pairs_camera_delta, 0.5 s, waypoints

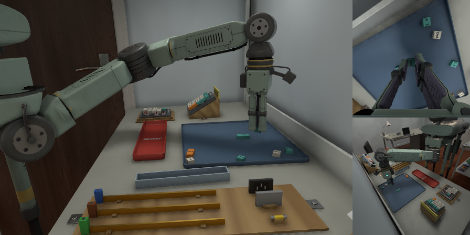R 224 15 678, 7 95 30, -44 29 -85, 16. Base. Camera 288, -6 -96 -29

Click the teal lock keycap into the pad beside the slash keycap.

position x=-90 y=-28 z=+75 rotation rx=-2.4 ry=-29.7 rz=-8.8 grip=-16 | base forward=+0 left=+0 turn_left=+0.0
